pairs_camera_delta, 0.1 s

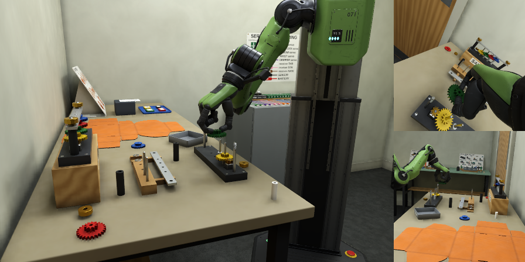R 49 9 772, 0 97 24, -90 10 -42, 9, tips 18 29 107, 18 62 108, 6 45 63, -10 43 56. Base. Camera 312, 0 -97 -24

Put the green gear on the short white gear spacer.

position x=-1 y=-12 z=+36 rotation rx=+0.0 ry=+8.2 rz=+2.1 grip=-9 thumb thumb_x=+0 thumb_y=+2 thumb_z=-2 index index_x=+1 index_y=-6 index_z=-3 middle middle_x=+0 middle_y=+0 middle_z=+0 ring ring_x=+0 ring_y=+0 ring_z=+0 | base forward=+0 left=+0 turn_left=+0.0
